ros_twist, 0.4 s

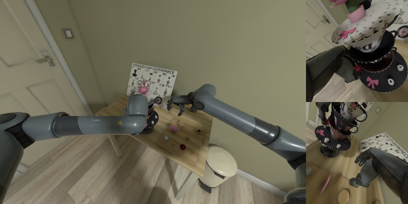R 575 -193 867, 10 9 -99, 74 66 13, 54, tips 16 11 124, 27 82 125, 6 82 124, -13 40 67. L 528 42 879, 10 -11 -99, -80 -60 -2, 21, tips 17 -27 123, 25 -64 124, 6 -64 124, -14 -43 57. Base. Head -6 39. Camera 136 -10 1302, 78 -9 -62, -11 -99 0

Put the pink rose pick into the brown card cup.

right_twist: {linear: {x: 0.000, y: 0.000, z: 0.000}, angular: {x: 0.00, y: 0.00, z: 0.00}}
right_gripper: {position: 0.054}
right_thumb: {thumb_x: 0.000, thumb_y: 0.000, thumb_z: 0.000}
right_index: {index_x: 0.000, index_y: 0.000, index_z: 0.000}
right_middle: {middle_x: 0.000, middle_y: 0.000, middle_z: 0.000}
right_ring: {ring_x: 0.000, ring_y: 0.000, ring_z: 0.000}
left_twist: {linear: {x: 0.000, y: 0.000, z: -0.006}, angular: {x: 0.00, y: 0.00, z: 0.00}}
left_gripper: {position: 0.005}
left_thumb: {thumb_x: 0.000, thumb_y: 0.000, thumb_z: 0.000}
left_index: {index_x: 0.000, index_y: 0.000, index_z: 0.000}
left_middle: {middle_x: 0.000, middle_y: 0.000, middle_z: 0.000}
left_ring: {ring_x: 0.000, ring_y: 0.000, ring_z: 0.003}
cmd_vel: {linear: {x: 0.000, y: 0.000}, angular: {z: 0.000}}
head: {pan: 0.00, tilt: 0.00}
